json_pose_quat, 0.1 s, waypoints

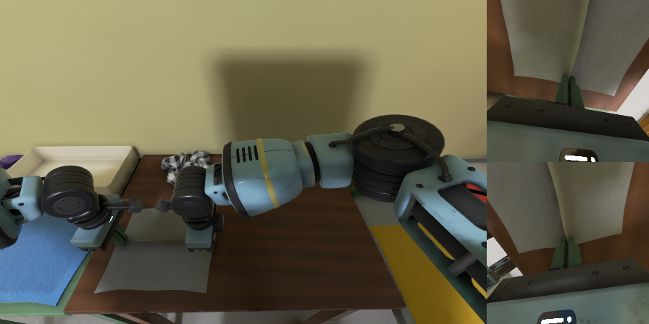R 403 89 842, 1 0 -100, 100 0 1, 4. L 405 309 842, 1 0 -100, -100 1 -1, 2. Base. Head 0 45. Camera 186 0 1336, 71 0 -70, 0 -100 0
{"right": {"position": [0.403, 0.089, 0.842], "rotation": [0.005, 0.707, 0.707, 0.004], "gripper": 0.004}, "left": {"position": [0.405, 0.309, 0.842], "rotation": [0.005, -0.703, 0.711, -0.005], "gripper": 0.002}, "base": [0.000, 0.000, 0.000], "head": [0.000, 0.779]}

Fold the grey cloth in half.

{"right": {"position": [0.488, 0.112, 0.940], "rotation": [0.097, 0.690, 0.705, 0.130], "gripper": 0.000}, "left": {"position": [0.489, 0.335, 0.941], "rotation": [0.099, -0.693, 0.701, -0.133], "gripper": 0.000}, "base": [0.000, 0.000, -0.001], "head": [0.005, 0.771]}
